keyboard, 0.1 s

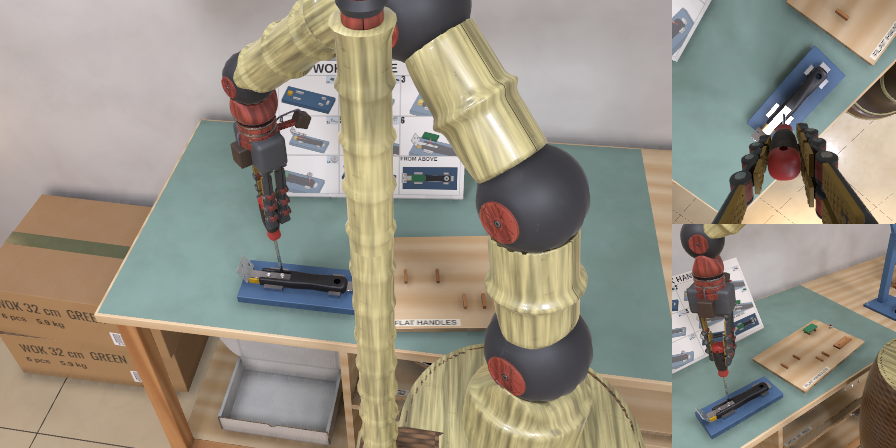R -168 861 928, 0 100 0, 55 0 -83, 31. Camera 1080, -4 70 72, 100 6 0

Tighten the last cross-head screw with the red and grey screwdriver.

> q11 x31
